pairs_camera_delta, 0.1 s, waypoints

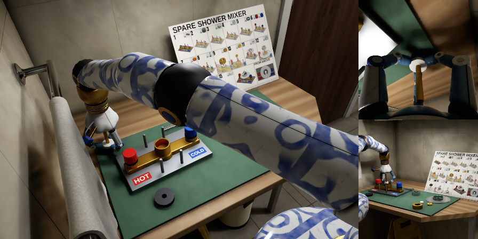R -216 79 776, 0 74 67, -77 -42 47, 31, tips 0 -23 132, 20 11 131, -20 11 131. Camera 566, -6 -77 -64

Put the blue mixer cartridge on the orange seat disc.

position x=+8 y=-24 z=-19 rotation rx=-0.2 ry=-0.1 rz=+0.1 grip=-15 thumb thumb_x=+0 thumb_y=+4 thumb_z=-2 index index_x=-6 index_y=-4 index_z=-3 middle middle_x=+6 middle_y=-3 middle_z=-3
